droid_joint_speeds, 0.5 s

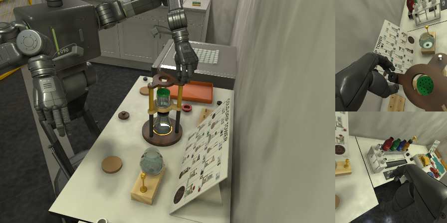R joints 83 54 -63 114 -122 101 -111, 480 -267 342, 0 0 -100, 94 -34 0, 69, tips 16 5 124, 21 90 125, 4 89 125, -10 40 66, -21 39 60. L joints 122 51 -120 103 91 -48 28, 517 214 318, 0 0 -100, -91 41 0, 35, tips 15 -22 124, 24 -72 125, 6 -72 125, -10 -41 63, -21 -39 59. Torso joints 381. Base. Camera 1048 -465 803, -52 60 -61, 73 68 4

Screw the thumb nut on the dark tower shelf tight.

[0.00, 0.00, 0.00, 0.00, 0.00, 0.00, 0.00, 0.28, 0.000, 0.000, 0.000, 0.000, 0.000, 0.000, 0.000, 0.000, 0.000, 0.000, 0.000, 0.000, 0.000, 0.000, 0.000, 0.04, -0.45, -0.04, 0.03, -0.45, -0.92, 2.13, 0.64, 0.000, 0.000, 0.000, 0.000, 0.000, 0.000, 0.000, 0.000, 0.000, 0.001, 0.001, 0.002, 0.000, 0.000, 0.000, 0.000, 0.000, 0.000, 0.000]
